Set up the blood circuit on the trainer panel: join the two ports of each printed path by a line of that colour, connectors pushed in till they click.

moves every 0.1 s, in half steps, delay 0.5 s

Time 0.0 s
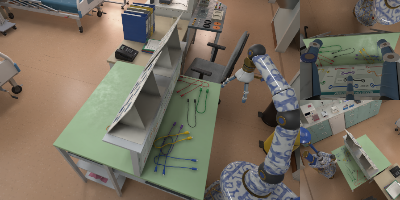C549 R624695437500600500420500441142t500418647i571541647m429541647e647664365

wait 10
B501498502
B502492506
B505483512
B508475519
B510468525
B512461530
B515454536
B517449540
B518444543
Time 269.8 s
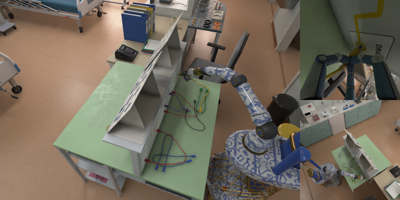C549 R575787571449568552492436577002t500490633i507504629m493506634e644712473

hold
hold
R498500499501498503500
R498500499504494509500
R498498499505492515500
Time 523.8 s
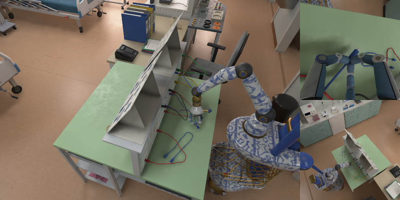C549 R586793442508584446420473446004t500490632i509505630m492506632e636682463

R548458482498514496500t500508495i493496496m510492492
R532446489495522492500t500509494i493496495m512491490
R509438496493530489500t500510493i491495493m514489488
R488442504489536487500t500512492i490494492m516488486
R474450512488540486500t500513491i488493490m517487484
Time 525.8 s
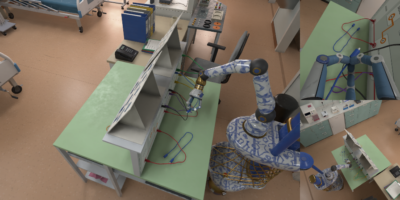C549 R568756448465566433415508552000t500492632i506504630m494507633e651671457

R479468508477540496500t500511492i490494492m514489487
R476468509475540495500t500510494i492495494m513489489
R475470506477540496500t500511492i490494492m515489487
R472470509476540497500t500512491i489494491m516488485
R468470511475538499500t500514489i487492488m518487482
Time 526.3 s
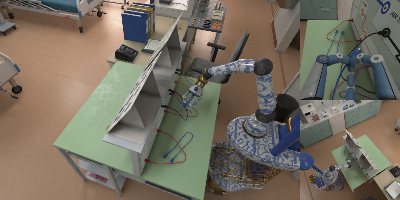C549 R561747451445558439443528577000t500492632i506504630m494507633e655668454

R453474516478534498500
R444480520481528500500
R444490520487518502500
R452496518495510501500
R472498509
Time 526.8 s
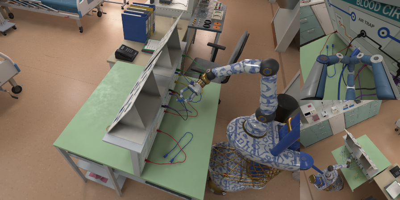C549 R553738453427549452477549584000t500492633i506503630m494507634e660665450

R492500502
Rt500512491i488493491m516487485
Rt500510493i491495493m513489488
hold
hold
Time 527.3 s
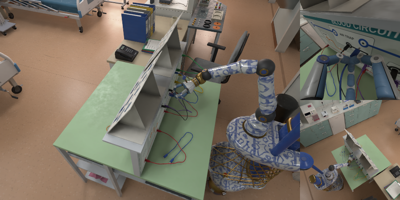C549 R539734458418543462495561579000t500492633i506503630m494507634e655667451

hold
hold
R499500502
R496500502499500497500
R492500502
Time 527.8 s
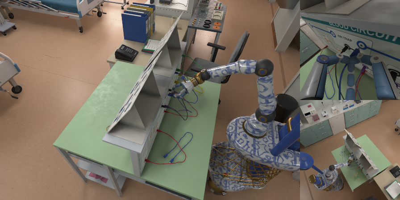C549 R538734458418542463496561579000t500492633i506503630m494507634e654667452

R489498503499500497500
R491498504499498497500
R493500503
R493500503
R495500501
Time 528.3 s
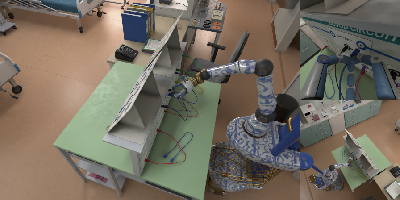C549 R538734459418543462496561579000t500492633i506503630m494507634e654668452

R495498501499502502500
R495498501501506503500
R493500503502508504500t500512491i490494491m515488486
R493500503501508505500t500513490i488493490m516488484
R499500502500500500500t500514489i486492488m518487482
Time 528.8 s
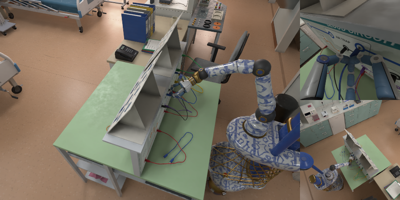C549 R535734459419544461496562579000t500492633i506503630m494507634e652669453

hold
hold
R498500499
hold
hold
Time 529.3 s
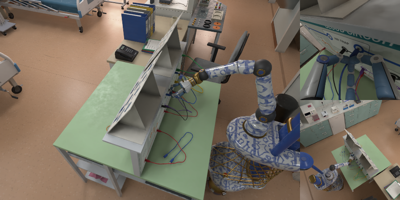C549 R534734460416542465498561579000t500492633i506503630m494507634e652668452

hold
R498500499501504503500
R498502499502512508500
R499504497503516511500t500514490i487493489m517487483
R498504499504516509500
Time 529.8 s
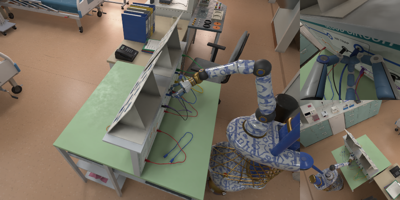C549 R535734460417543464498561579000t500492633i506503630m494507634e652668453

R497504501503510507500t500511492i490495492m514489487
R492502502t500512491i489494491m515488486
R488500504t500513490i488493489m517487484
R487500506t500514489i486492488m518486482
R484500507
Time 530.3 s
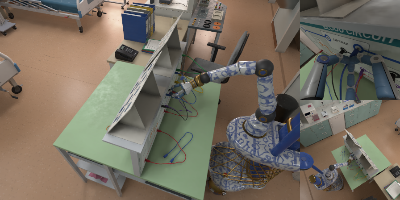C549 R534734459412538472501560580000t500492633i506503631m494507634e654667451

R481500508
R480502509
R478502510
R480502509
R476502509
